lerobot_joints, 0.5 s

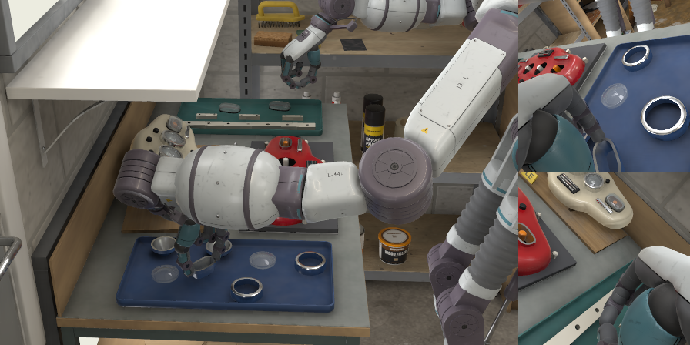R joints -9 50 11 125 54 -62 -6, 464 -390 119, 0 0 -100, 91 42 0, 0, tips 24 48 133, 28 65 135, 9 54 86. L joints 54 40 -40 68 86 -104 -116, 644 361 55, 1 -1 -100, 66 75 0, 32, tips 21 -21 153, 22 -93 154, 9 -54 83. Torso joints 539. Base. Camera 451 1592 925, 6 -88 -48, -100 -6 -1
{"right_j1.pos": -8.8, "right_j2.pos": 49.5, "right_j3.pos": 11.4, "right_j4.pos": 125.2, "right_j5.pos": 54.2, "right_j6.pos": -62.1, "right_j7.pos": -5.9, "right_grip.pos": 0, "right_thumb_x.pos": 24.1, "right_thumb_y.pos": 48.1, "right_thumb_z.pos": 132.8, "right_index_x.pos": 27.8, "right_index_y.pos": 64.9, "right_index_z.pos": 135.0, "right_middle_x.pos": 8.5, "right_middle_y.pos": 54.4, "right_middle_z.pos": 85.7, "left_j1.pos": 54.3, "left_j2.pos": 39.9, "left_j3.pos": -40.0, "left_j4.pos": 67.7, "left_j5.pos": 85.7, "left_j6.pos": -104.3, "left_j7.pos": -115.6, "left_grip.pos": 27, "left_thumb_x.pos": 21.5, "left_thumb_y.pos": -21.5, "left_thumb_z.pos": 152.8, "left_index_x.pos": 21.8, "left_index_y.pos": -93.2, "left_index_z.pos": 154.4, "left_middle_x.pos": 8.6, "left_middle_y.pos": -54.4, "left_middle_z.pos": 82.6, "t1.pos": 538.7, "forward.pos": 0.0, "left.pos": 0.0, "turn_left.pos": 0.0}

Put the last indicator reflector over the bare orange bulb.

{"right_j1.pos": -8.8, "right_j2.pos": 49.5, "right_j3.pos": 11.4, "right_j4.pos": 125.2, "right_j5.pos": 54.2, "right_j6.pos": -62.1, "right_j7.pos": -5.9, "right_grip.pos": 0, "right_thumb_x.pos": 24.7, "right_thumb_y.pos": 49.8, "right_thumb_z.pos": 131.9, "right_index_x.pos": 28.2, "right_index_y.pos": 63.5, "right_index_z.pos": 135.0, "right_middle_x.pos": 8.5, "right_middle_y.pos": 54.4, "right_middle_z.pos": 85.6, "left_j1.pos": 54.4, "left_j2.pos": 40.2, "left_j3.pos": -39.7, "left_j4.pos": 68.3, "left_j5.pos": 86.0, "left_j6.pos": -104.8, "left_j7.pos": -115.0, "left_grip.pos": 15, "left_thumb_x.pos": 22.0, "left_thumb_y.pos": -28.6, "left_thumb_z.pos": 152.0, "left_index_x.pos": 22.5, "left_index_y.pos": -86.7, "left_index_z.pos": 153.7, "left_middle_x.pos": 8.6, "left_middle_y.pos": -55.4, "left_middle_z.pos": 78.2, "t1.pos": 538.7, "forward.pos": 0.1, "left.pos": 0.1, "turn_left.pos": 0.0}
